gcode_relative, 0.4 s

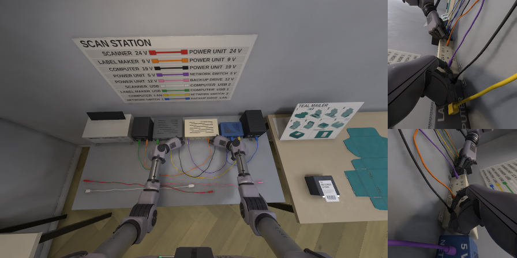R 521 -161 36, 57 7 -82, 11 98 16, 0, tips 14 43 108, 22 64 109, 5 45 62, -12 43 56, -28 40 51. L 515 116 36, 63 -2 -78, -18 97 -17, 0, tips 16 -41 108, 22 -62 110, 5 -46 62, -12 -43 55, -28 -41 51. Base. Head 0 66. Camera 217 0 933, 40 0 -92, 0 -100 0

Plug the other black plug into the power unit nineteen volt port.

T1 G91 G1 X0.0 Y0.0 Z0.0 A0.0 B0.0 C0.0 S0.4
M100 (base) 0.4 0.0 0.0
